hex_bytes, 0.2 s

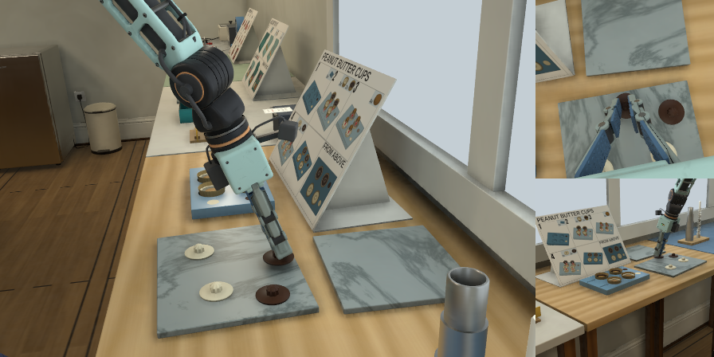R -5 386 736, 32 94 9, 27 0 -96, 16. Camera 436, -2 36 93, 100 5 0

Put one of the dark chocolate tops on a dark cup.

87C73C6BD8138017D9E81
